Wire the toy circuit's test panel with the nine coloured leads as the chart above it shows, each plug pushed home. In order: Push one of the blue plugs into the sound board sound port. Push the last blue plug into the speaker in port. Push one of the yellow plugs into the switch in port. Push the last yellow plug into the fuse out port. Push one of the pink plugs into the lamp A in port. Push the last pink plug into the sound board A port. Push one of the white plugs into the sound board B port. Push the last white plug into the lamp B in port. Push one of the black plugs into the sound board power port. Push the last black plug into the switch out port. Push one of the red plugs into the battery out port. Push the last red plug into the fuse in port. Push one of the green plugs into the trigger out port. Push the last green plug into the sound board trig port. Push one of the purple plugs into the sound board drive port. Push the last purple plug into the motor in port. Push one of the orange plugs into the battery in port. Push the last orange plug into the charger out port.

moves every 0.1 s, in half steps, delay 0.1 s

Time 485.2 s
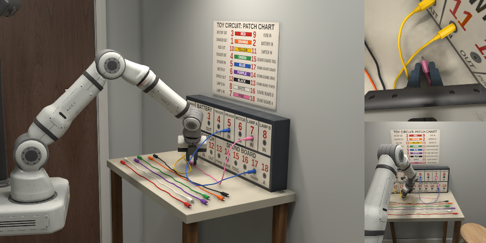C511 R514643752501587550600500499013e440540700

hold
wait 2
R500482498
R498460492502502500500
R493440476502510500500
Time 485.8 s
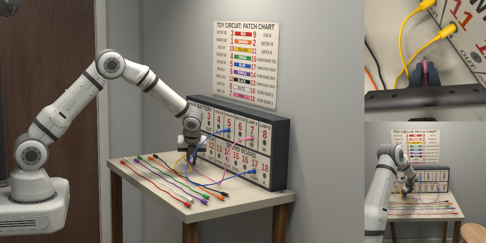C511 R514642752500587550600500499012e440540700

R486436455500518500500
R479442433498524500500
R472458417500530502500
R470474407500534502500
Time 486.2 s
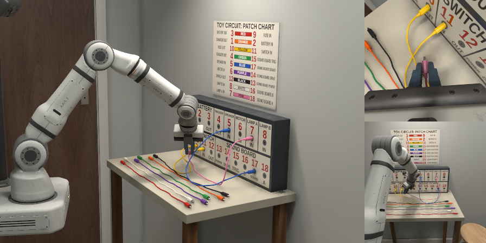C511 R511629743507587549599500487012e430531694

R471486401498536500500
R475494399498534500500
R483496397500534500500
R497496398500530500500
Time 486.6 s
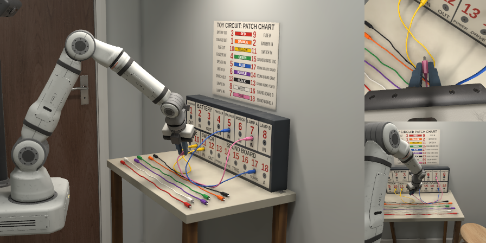C511 R505625722519586546592500462012e418523685

R511494398498526500500
R529492401498520500500
R542490408498516500500
R556488415500510500500
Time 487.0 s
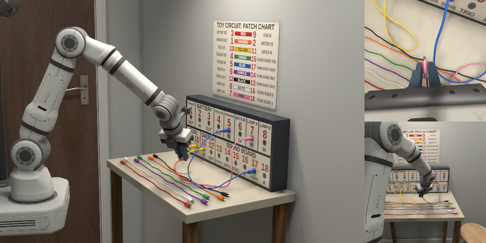C511 R507624699528586542583500444012e414521678

R566488421500506500500
R575488427
R579486436
R583488440
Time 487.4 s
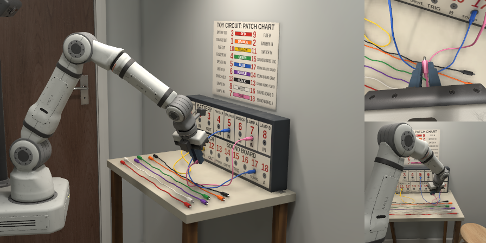C511 R521621682530587540580500440012e423526671

R587492442
R589500446500506500500
R586506454500512500500
R574516469500518498500
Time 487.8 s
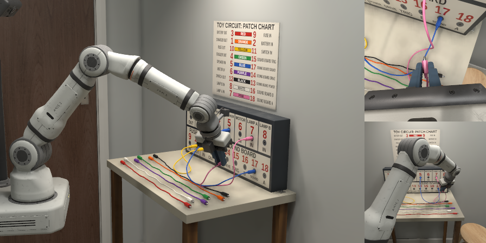C511 R539620669530587540579501439012e437536665

R561524487498522498500
R552532508498528498500
R549540522500534498500
R553538528500536500500
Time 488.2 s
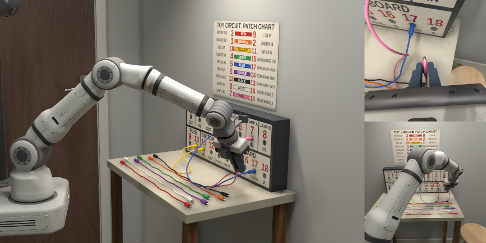C511 R553625665536587534568500427012e446545664

R555530531500532500500
R547520526500524498500
R533510520500516498500
R516502509
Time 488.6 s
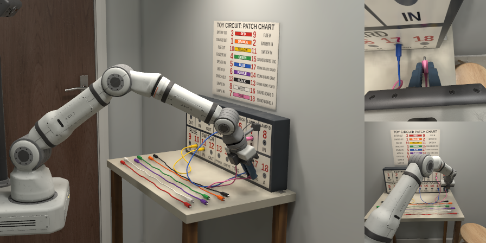C511 R565632672543587525549501413012e452551669

hold
hold
R500500500
hold
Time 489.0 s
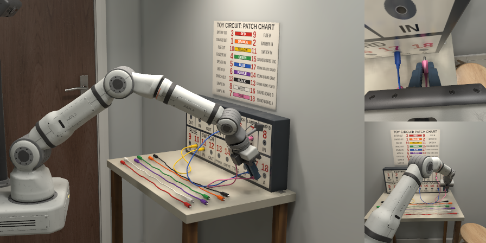C511 R567632673544586524547500412012e453552670

R504500502
R510498506498500500500
R514500509
R516500509
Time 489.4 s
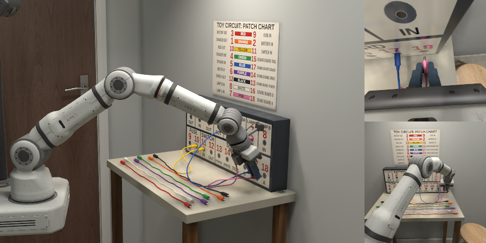C511 R568632673544587523547500412012e454553670

R516500507
R516500509
R516500509
R518500511
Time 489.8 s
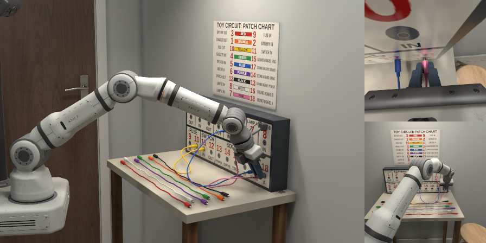C511 R571632675544587523547500412012e456556671

R518500511
hold
hold
hold
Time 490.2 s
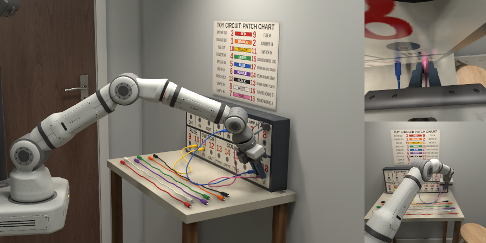C511 R572632675543587522547500412012e458558671

R504500502
R498500500
hold
hold
R498500500500500500510
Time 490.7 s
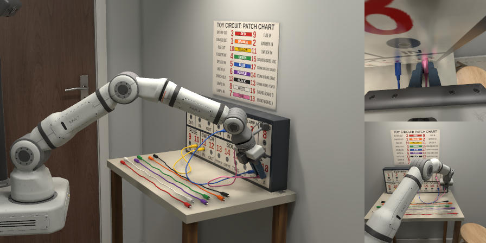C511 R572632675544587523546500411012e457557671

hold
hold
hold
R498494498
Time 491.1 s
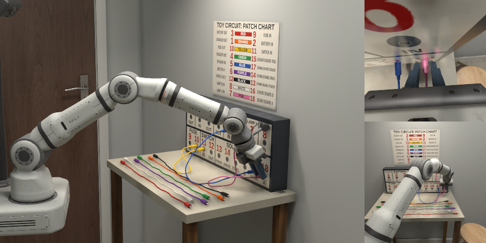C511 R572632675544587523546500411022e457556671

R492482494
R483466487500504500500
R475450479500514500500
R471440471500522500500
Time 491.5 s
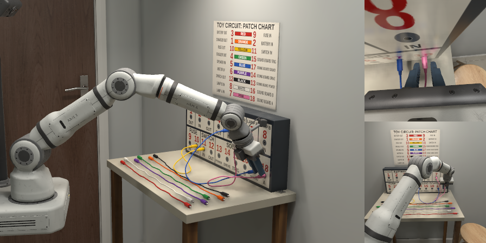C511 R569627673545587522544500410022e455553671

R474442467500530500500
R478450467500534502500
R479458469500536502500
R479466469500538500500
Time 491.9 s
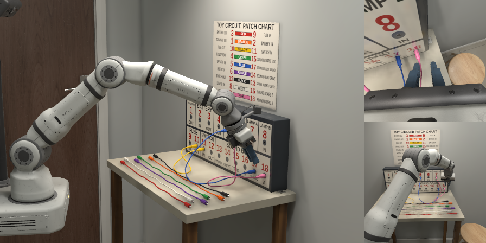C511 R564616666548587511523500403022e447544671

R471472471498538500500
R463478470498538500500
R451484472500538500500
R441492471500538500500
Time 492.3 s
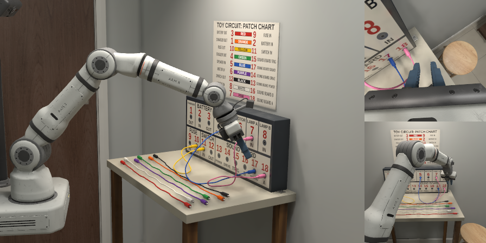C511 R557610660550587497494500400022e439537672

R429498473500538500500
R421504472500538500500
R417510472500538502500
R415516474500538502500
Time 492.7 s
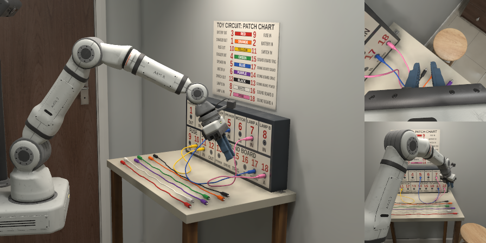C511 R541610654547586483466500406022e428529673

R415524478498538502500
R417528480498538502500
R423536480500538500500
R431540483500540500500
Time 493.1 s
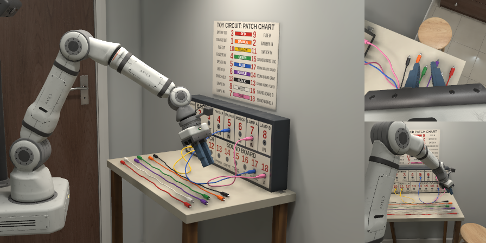C511 R523616649540587470441500419022e418523675

R445544487500540502500
R458544492500538502500
R472542493500534500500
R482536495500532500500
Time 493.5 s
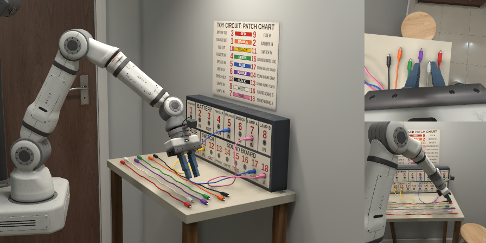C511 R512625646530587460420500439022e417522676

R490528500500524500500
R498518500500516500500
R498508500
hold
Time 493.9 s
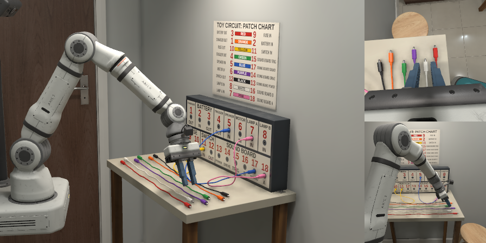C511 R510631646524587456412500453022e422525676

hold
hold
R502516500500502500500
R502532500
R502544500
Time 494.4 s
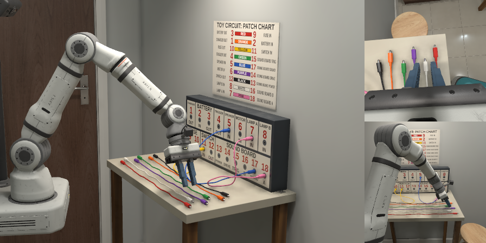C511 R510632646523587456412500453022e423525677

R500548500500502500500
R500540500
R500528500
R498514500
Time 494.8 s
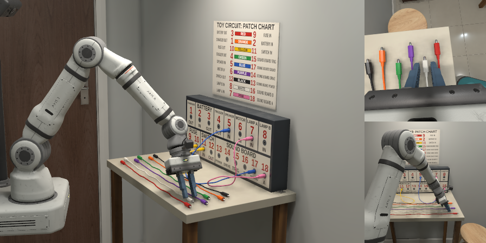C511 R511642646522587456411500455022e428529676

hold
R500500500500500500478
hold
hold
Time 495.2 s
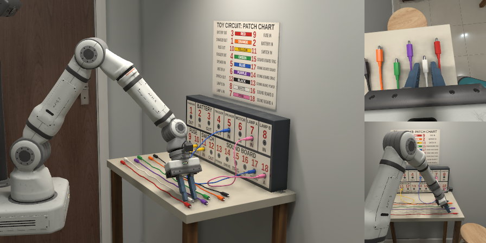C511 R510643646523587455411500454022e429529676

hold
R500500500
hold
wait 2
R502486500500494502500
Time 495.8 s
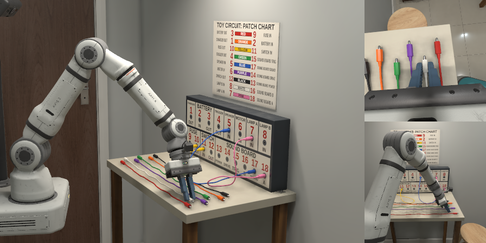C511 R510643646523587455411500454011e429529676

R502468502498486502500
R506448504498478504500
R512434507498470504500
R522426511496466506500
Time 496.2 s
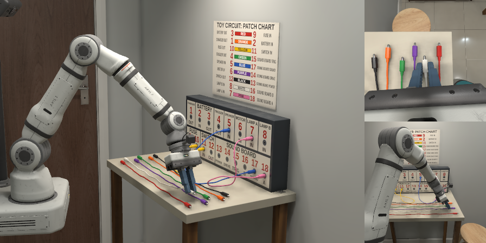C511 R511635647526587458418497444011e425527676

R525422515496464506500
R531422519496464506500
R535424524496464504500
R537432532494464504500
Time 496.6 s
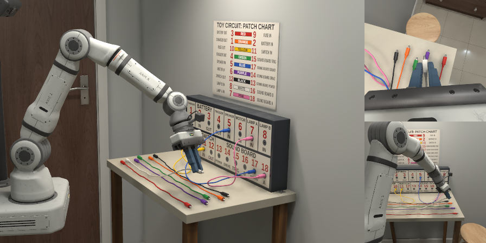C511 R517618650534587463436492424011e417522677

R538438540494464504500
R540446550494464504500
R539456558494462502500
R539476566494464502500
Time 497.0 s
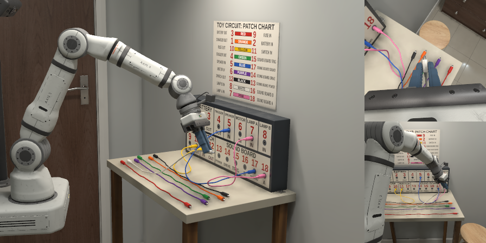C511 R526605660541586469459487410011e415521679

R537496570494464502500
R537520568494464502500
R533536564496464500500
R531554558496464500500
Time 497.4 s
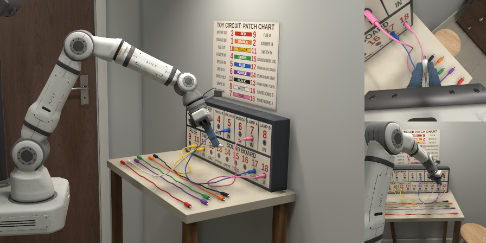C511 R534606675547585477485481403011e419523682

R531566556494462500500
R532572554494462500500
R532568552494464500500
R534560548494464498500
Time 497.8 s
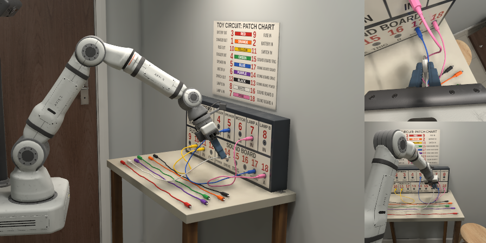C511 R541620687552584487513477404011e427528685

R538550542494464498500
R538538536494466498500
R537526530496470498500
R529514521498478498500
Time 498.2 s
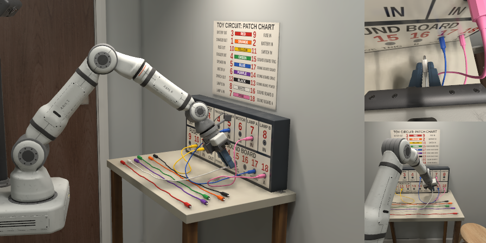C511 R549631696555583496537472411011e436534687

R519506513498486498500
R510500506498492498500
hold
hold
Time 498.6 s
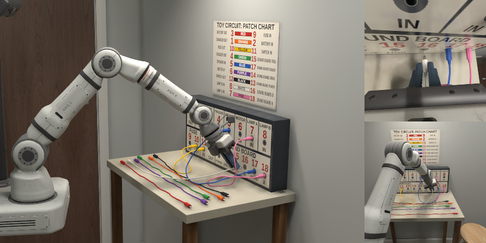C511 R553632698556583501545470416011e440538688

hold
R506500502502500500500
R514500507
R516500509
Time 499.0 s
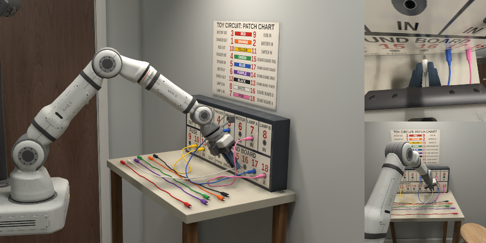C511 R554632698556583501545471415011e440538688

R514500509
R514500509
R516500509
R518500509
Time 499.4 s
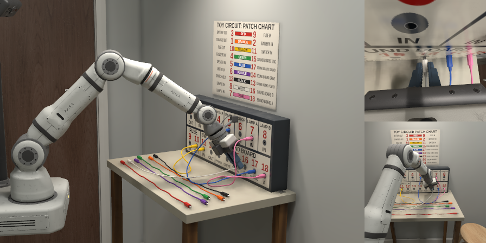C511 R557632700556583501545471415011e442540689

R518500509
R518500509
hold
hold
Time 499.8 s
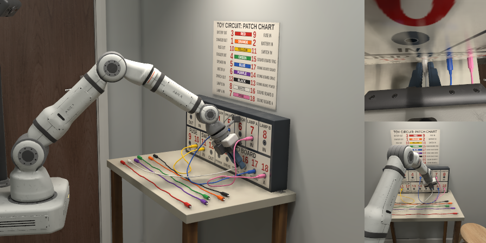C511 R558632701555583501545471415011e444541689

R504500502
R498500498
R496500498
hold
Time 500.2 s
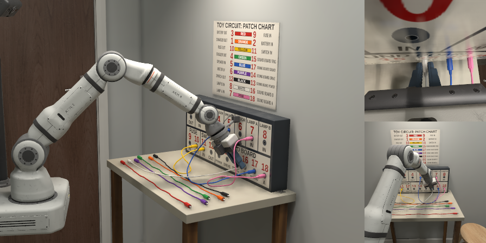C511 R558632701556583501545471416011e443541689

hold
R496500498500500502511
hold
hold
hold
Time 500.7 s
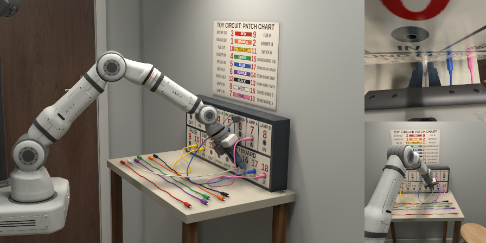C511 R558632701556583502545471416012e443541689

hold
hold
R494490500
R484476501500496500500
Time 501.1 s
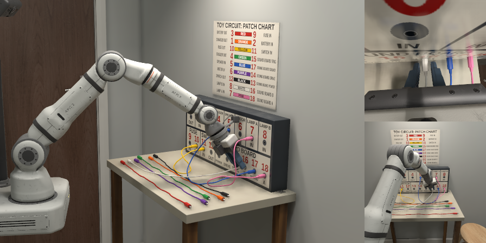C511 R557632700556583501545471416022e443541689

R470458505502490500500
R453440510504484502500
R443430517504478502500
R437426523504472502500
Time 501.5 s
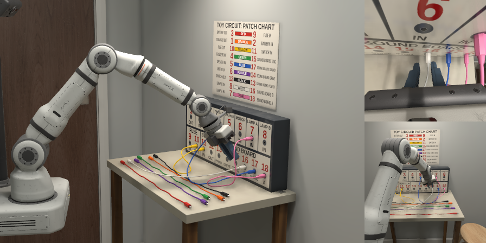C511 R550622702555583508553473419022e436534687

R433430529504468504500
R428436535506466506500
R422448538506464506500
R418460542504464506500
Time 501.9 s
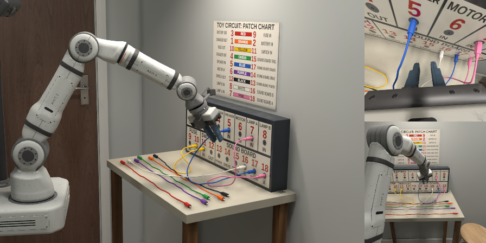C511 R535607709549584523571477434022e422525685

R414474546504462506500
R412486548504462506500
R410496546504464508500
R408504548504464508500
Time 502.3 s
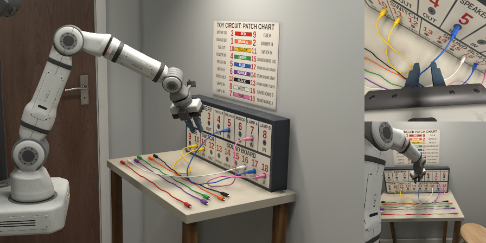C511 R516602719538585537587481455022e410519685

R408512548504464508500
R410516548502464508500
R412520548502464508500
R412522550502464508500
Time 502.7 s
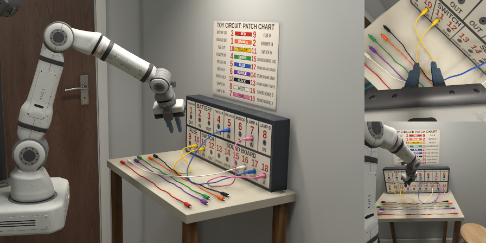C511 R496605729522586546597486480022e401516685

R412526550502464508500
R414530550502464508500
R416534550500464508500
R420536550500464508500
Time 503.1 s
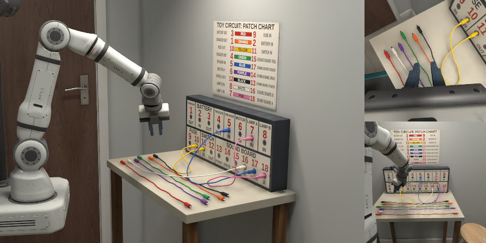C511 R477611740504586550599491506022e397516686

R420540548500464508500
R422544546498464508500
R428548543498464506500
R440552537498466506500
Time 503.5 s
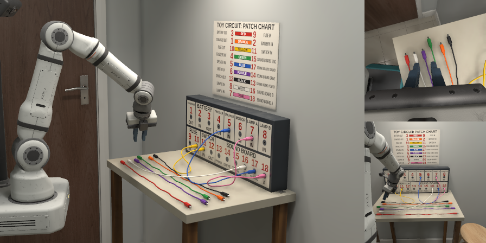C511 R460620751486587548594497533022e398516690

R457550526498474506500
R475540515500484504500
R490526506500490502500
hold
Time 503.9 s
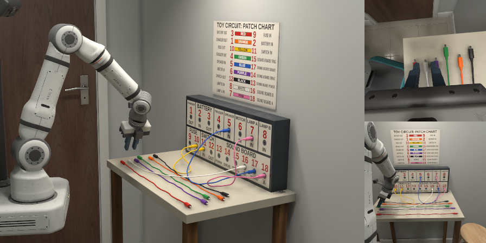C511 R452630756476587544587500548022e404519696

hold
hold
hold
R500516500
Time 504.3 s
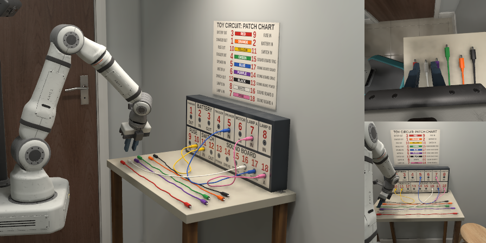C511 R452631756475587543587500550022e405519697

R500532498
R502546496502498500500
R502548496
R500540498
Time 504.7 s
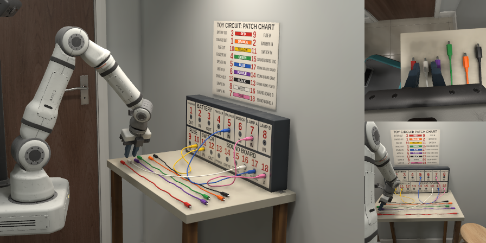C511 R452638755475586544586500550022e409521698

R500528500
R500514500
hold
hold
